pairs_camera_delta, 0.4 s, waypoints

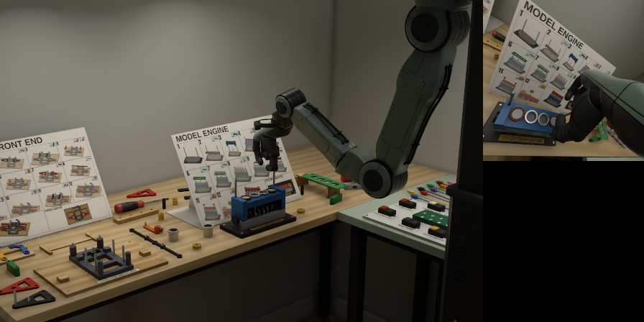R 72 22 2184, 0 95 32, -38 -29 88, 25, tips 22 26 129, 22 86 131, 8 53 90, -13 48 80. Base. Camera 1648, 0 -96 -29

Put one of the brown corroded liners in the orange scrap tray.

position x=-58 y=+49 z=-49 rotation rx=-0.2 ry=-16.6 rz=-4.9 grip=-1 thumb thumb_x=-1 thumb_y=+0 thumb_z=+0 index index_x=+0 index_y=+0 index_z=+0 middle middle_x=+0 middle_y=-1 middle_z=+0 ring ring_x=+0 ring_y=+0 ring_z=-1 | base forward=+0 left=+0 turn_left=+0.0
